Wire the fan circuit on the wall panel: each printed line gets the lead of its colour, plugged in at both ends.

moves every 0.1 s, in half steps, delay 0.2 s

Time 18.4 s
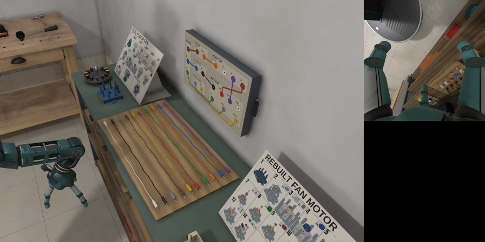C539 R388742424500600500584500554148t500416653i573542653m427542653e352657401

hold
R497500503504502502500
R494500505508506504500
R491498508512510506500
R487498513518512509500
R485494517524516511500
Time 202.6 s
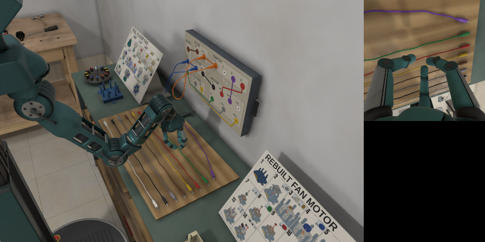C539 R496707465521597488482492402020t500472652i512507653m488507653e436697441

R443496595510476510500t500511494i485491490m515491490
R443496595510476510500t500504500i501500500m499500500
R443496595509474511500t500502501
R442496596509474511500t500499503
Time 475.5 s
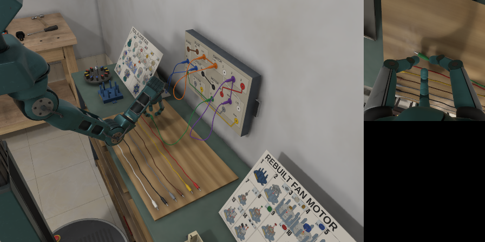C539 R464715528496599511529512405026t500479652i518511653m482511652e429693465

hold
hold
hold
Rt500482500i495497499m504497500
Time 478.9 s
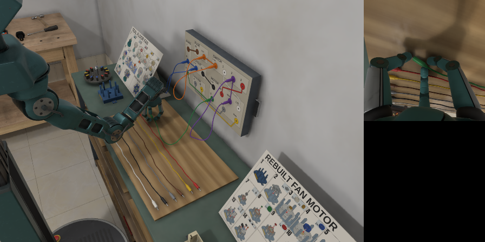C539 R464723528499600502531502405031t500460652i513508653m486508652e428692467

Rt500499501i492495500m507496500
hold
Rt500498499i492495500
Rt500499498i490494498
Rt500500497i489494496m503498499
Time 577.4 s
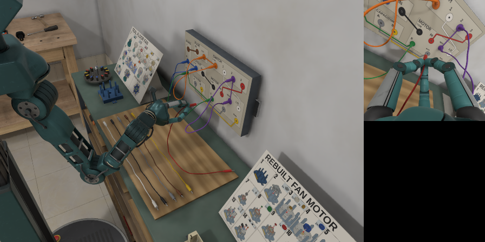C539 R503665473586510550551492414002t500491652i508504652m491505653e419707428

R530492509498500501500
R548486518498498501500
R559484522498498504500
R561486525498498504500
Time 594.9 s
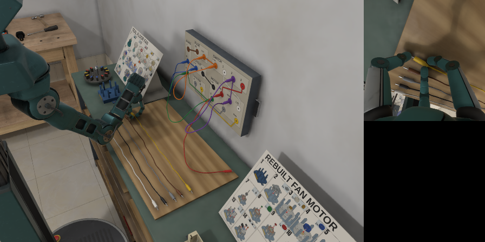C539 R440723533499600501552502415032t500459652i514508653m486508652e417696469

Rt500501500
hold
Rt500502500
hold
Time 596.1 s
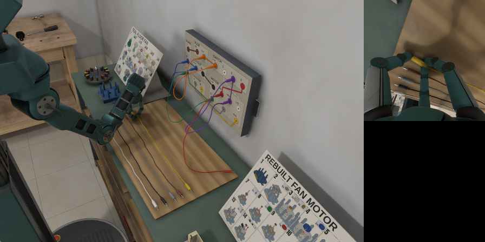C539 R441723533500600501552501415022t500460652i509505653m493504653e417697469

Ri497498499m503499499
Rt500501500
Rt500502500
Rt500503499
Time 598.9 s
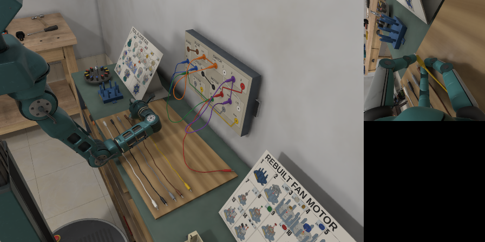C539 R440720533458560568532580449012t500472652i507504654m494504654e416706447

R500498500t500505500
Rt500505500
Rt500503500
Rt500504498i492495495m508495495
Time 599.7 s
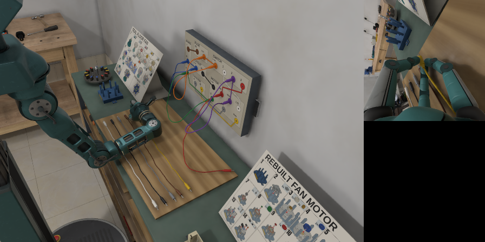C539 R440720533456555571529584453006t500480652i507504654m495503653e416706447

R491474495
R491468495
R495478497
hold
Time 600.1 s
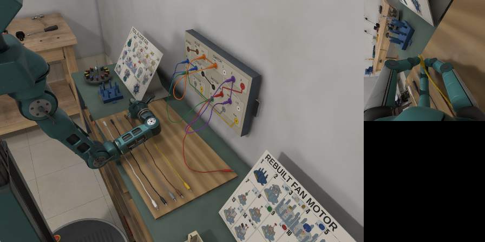C539 R439716533456555571529584453005t500481652i506504653m495503653e415706446

R500500500
hold
hold
R506484498
R515468493
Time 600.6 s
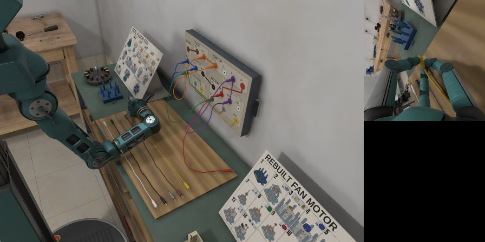C539 R438714532456555571529584453005t500481652i506504653m495503653e415707446

R527456489498504494500
R534454488496508488500
R534456488495514481500
R531464488494520474500
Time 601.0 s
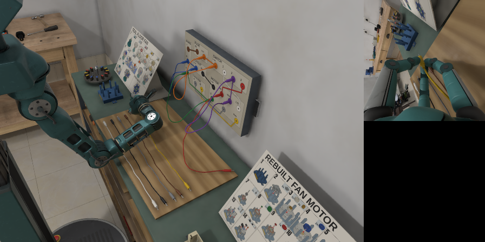C539 R442707531459557571530582452005t500481652i506504653m495503653e417706446

R528470490492522471500
R526472491490522469500
R525476493492522468500
R525478493494520467500
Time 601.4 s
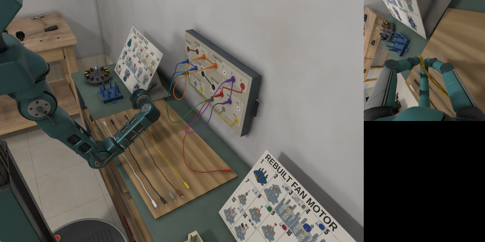C539 R450700528480567572537573443005t500481652i506504653m495503653e418706446

R523480494494520467500
R523480494494520467500
R522482492494520467500
R521484494494518467500
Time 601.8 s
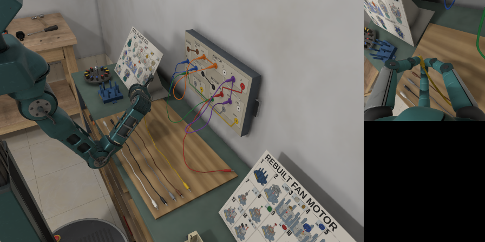C539 R456696526508572569544559432005t500481652i506504653m495503653e416706446

R522484495494518467500
R522486495494518467500
R522486495494518467500
R522486495495516465500
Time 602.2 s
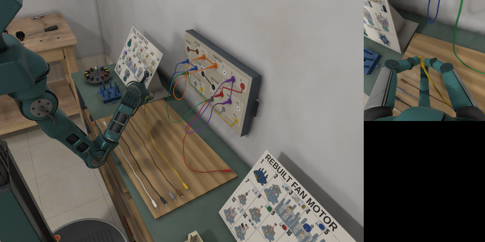C539 R461692525534571562546545423005t500481652i506504653m495503653e414707447

R520486496495516465500
R520490496494516467500
R522490495495516465500
R522488495495516465500
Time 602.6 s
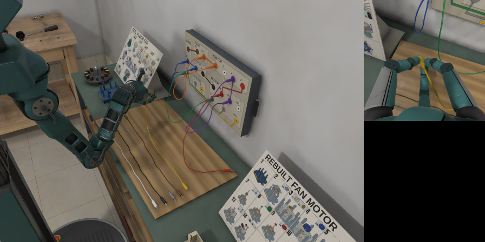C539 R466689523558562553546529416005t500481652i506504653m495503653e410708447

R523488497494516464500
R523490497494516464500
R525492495495516465500
R525490495495516465500
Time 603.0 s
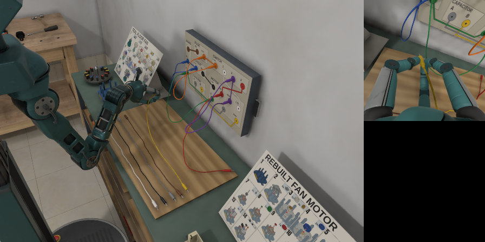C539 R472686522578547542541514410005t500481652i506504653m495503653e405709447

R527490496494514464500
R529490497492514465500
R530490496494514467500
R533490496495516465500
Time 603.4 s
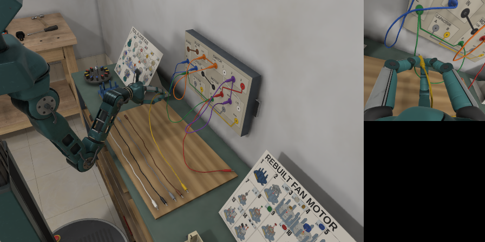C539 R478684521591527531532499405005t500481652i506504653m495503653e401710445

R536490494494514464500t500509496
R542488494492514465500
R561484489495510475500
R580482487497506487500i483490489
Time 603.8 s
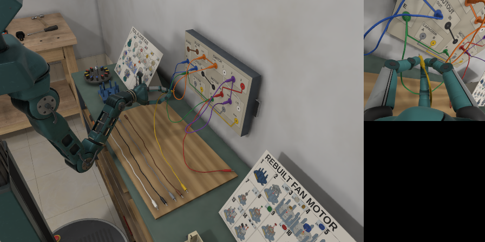C539 R485681519598504520521487403005t500481652i506504653m495503653e400710444

R586482482
R578488478
R559494478
R540496483
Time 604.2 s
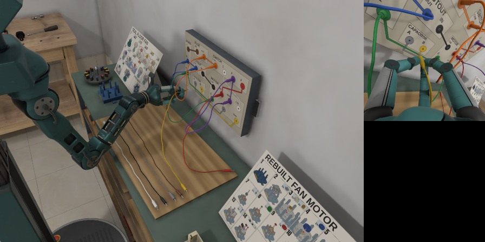C539 R501677516599496516515483403005t500481652i506504653m495503653e406709447

R521498491502500499500
hold
R500502500500500500500
hold
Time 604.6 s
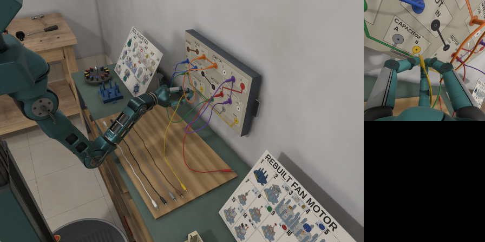C539 R509677512599495516515484402005t500481652i506504653m495503653e411708447

hold
hold
R512498508498498501500
R525498515498498504500
R525500515498498504500
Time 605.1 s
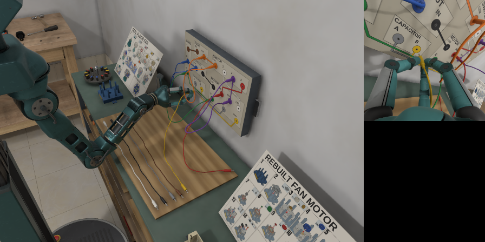C539 R509677513599495516515484403005t500481652i506504653m495503653e411708447

R519502511
R512500506
R510502502
R510502502
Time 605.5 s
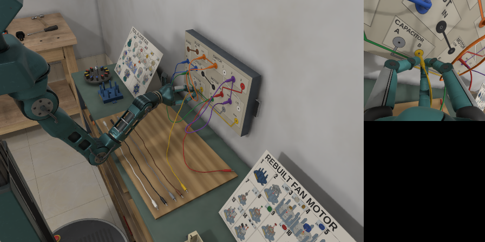C539 R514677515598497517517483403005t500481652i506504653m495503653e415706450

R509500505
R507498505
hold
Rt500507497i484491490m515491490
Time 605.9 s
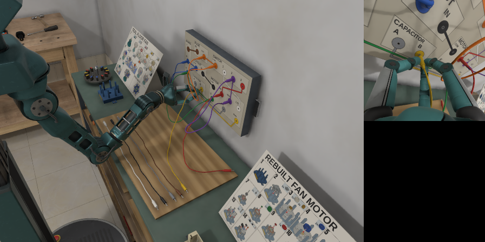C539 R515677516598497518517483403004t500482651i506504653m495503653e416705451

R503500500t500508497i483490489m516491489
hold
hold
hold
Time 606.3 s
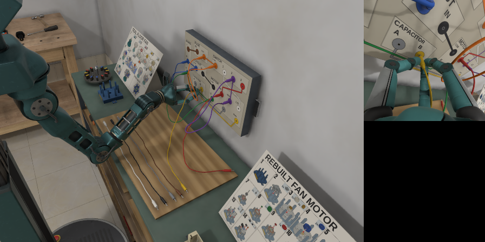C539 R515677516598497518517483403004t500482651i506504654m495503653e416705451

hold
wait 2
R507500502
R514500504t500515492i475486481m524486481
R517500505t500523486i466480469m533481469
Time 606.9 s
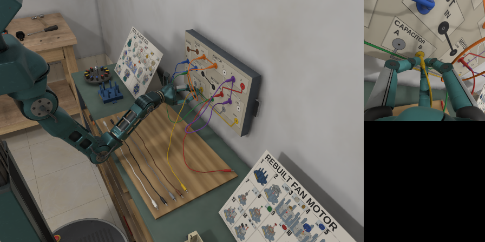C539 R515677516598497518517483403004t500482651i506504654m495503653e416705451

R518500506t500523486i465480468m534480468
R518500506
R522500508t500522488
R526502510
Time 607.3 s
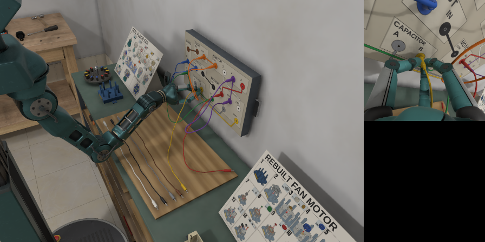C539 R517677517598497518517483403002t500484650i506504653m495503653e418704452

R527502511
R523500510
R524500511
hold
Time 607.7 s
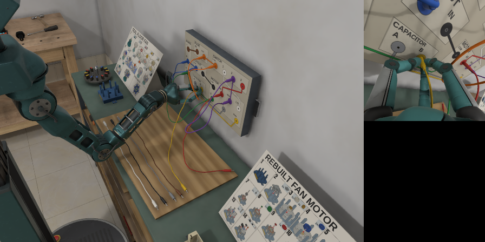C539 R518677518598497518517483403002t500484650i506503653m496502653e419703453

hold
hold
R511500504
R500500500
R496500498
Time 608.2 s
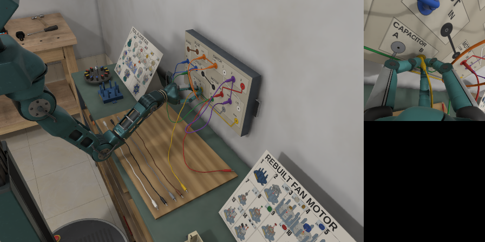C539 R518677518598498518517483403002t500484649i506503653m496503653e419703453

R495500497
hold
hold
hold
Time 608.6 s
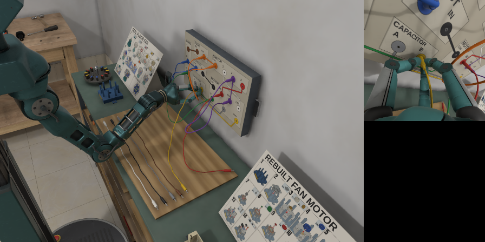C539 R518677518598497518517483403003t500483650i506503653m496502653e418704452

Rt500521489i469482472m530483473
Rt500513495i483490486m516491486
Rt500503501i501501497m497502497
Rt500500502i508505499m490506500
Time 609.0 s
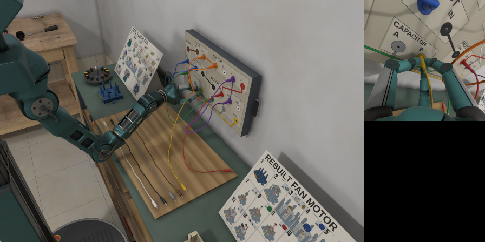C539 R518677518598497518517483403003t500483650i506504653m496503653e418704452

Ri510506499m489506500
Rt500501501i508505500m490506501
Ri504502500m496502500
R499500498t500502500i500500501m500500501
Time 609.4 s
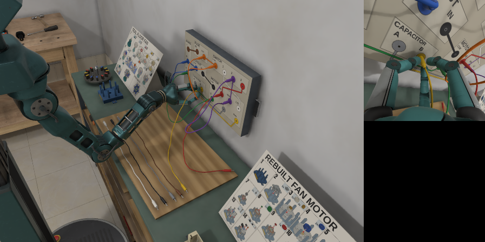C539 R517677517598497518517483403016t500482653i514508652m487508652e418704452

R493500495
R486498489
R475498482
R463500476t500503499
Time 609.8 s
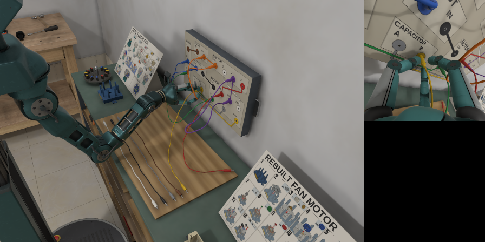C539 R516677517598497518517483403019t500482654i515509653m485509653e417704452

R449500469t500503498
R439500462t500501499
R430500459t500499500
R424500456
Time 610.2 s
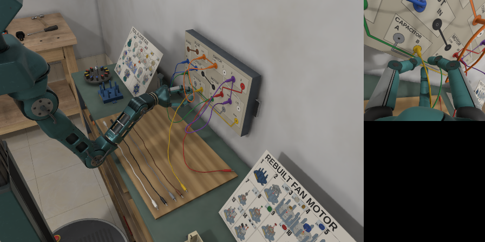C539 R507677512598497518517483403016t500485652i515509653m485508653e411707447

R421500453
R418498450
R422512448
R427536448
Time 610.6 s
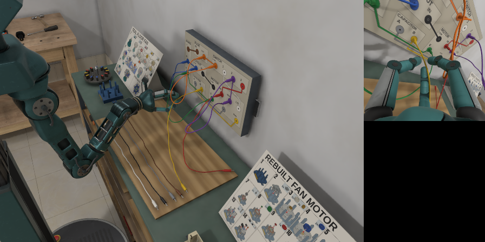C539 R491677503598498518517483403017t500483653i515509653m485509653e399711438

R442558444
R461572439501502504500
R478574438501506514500
R490566444500510526500
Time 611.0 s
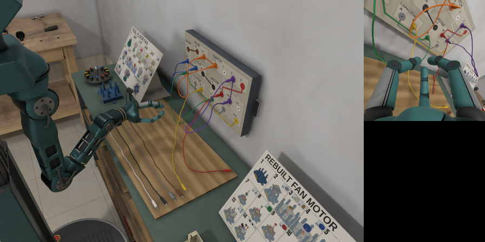C539 R476685491598498518517483403017t500483653i515509653m485509653e384713423

R500554449502514534500
R505544452503514536500
R508538452505514537500
R511532453505516537500
